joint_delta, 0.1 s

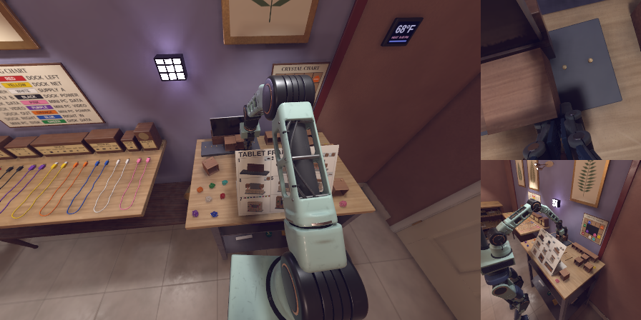R joints -8 53 3 78 -4 33 3, 690 114 61, 27 4 -96, 17 -99 1, 2. Torso joints 421. Base. Camera -2 137 706, 67 2 -74, 3 -100 0

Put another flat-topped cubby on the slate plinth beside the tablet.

R500505500499499496499498 B500500500
